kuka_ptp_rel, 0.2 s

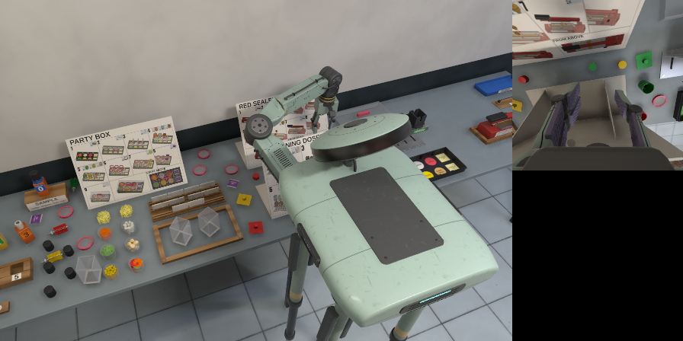R joints -27 112 77 98 -114 -99 -67, 654 -216 997, 0 0 -100, -16 -99 0, 58. Torso joints 611. Base. Camera -482 503 2107, 65 -24 -72, -34 -94 0

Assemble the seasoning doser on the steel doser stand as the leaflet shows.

PTP_REL {A1 -0.06, A2 -0.03, A3 -0.01, A4 0.00, A5 0.00, A6 0.01, A7 0.05}
SET_base({forward 2.6, left 38.5, turn_left -0.02})
